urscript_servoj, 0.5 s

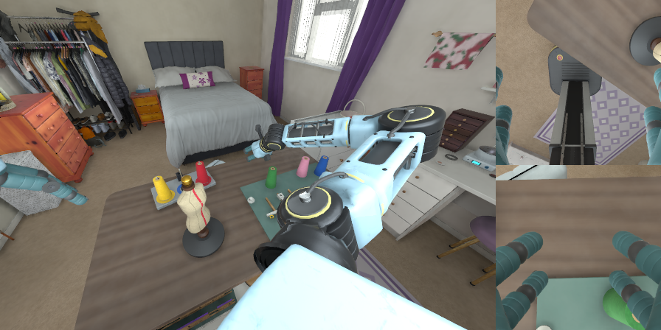R joints 62 122 -82 119 59 -37 146, 373 -608 188, 53 -40 -75, -59 -80 0, 52, tips 19 -35 131, 19 34 131, -19 35 131, -19 -35 131. L joints 129 6 -100 70 -52 98 -26, 451 -15 405, 0 0 -100, 0 -100 0, 112, tips 19 66 131, 19 -66 131, -19 -66 131, -19 66 131. Torso joints 781. Base. Head -60 39. Camera 106 -66 622, 38 -67 -64, -87 -50 1
servoj([1.0770, 2.1350, -1.4375, 2.0752, 1.0299, -0.6511, 2.5558]) # right
rq_move(135) # right
set_thumb([0.019, -0.035, 0.131]) # right
set_index([0.019, 0.034, 0.131]) # right
set_middle([-0.019, 0.035, 0.131]) # right
set_ring([-0.019, -0.035, 0.131]) # right
servoj([2.2492, 0.1005, -1.7456, 1.2297, -0.9111, 1.7107, -0.4554]) # left
rq_move(0) # left
set_thumb([0.019, 0.066, 0.131]) # left
set_index([0.019, -0.066, 0.131]) # left
set_middle([-0.019, -0.066, 0.131]) # left
set_ring([-0.019, 0.066, 0.131]) # left
set_torso([0.781])
set_base([0.000, 0.000, 0.0000])
set_head([-1.0514, 0.6889])

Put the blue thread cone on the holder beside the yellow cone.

servoj([1.0668, 2.2954, -1.5685, 1.9246, 1.0970, -0.5479, 2.5716]) # right
rq_move(134) # right
set_middle([-0.019, 0.034, 0.131]) # right
set_ring([-0.019, -0.034, 0.131]) # right
servoj([2.2488, 0.0998, -1.7460, 1.2285, -0.9119, 1.7105, -0.4563]) # left
set_base([0.000, 0.000, 0.0004])
set_head([-1.0503, 0.6895])
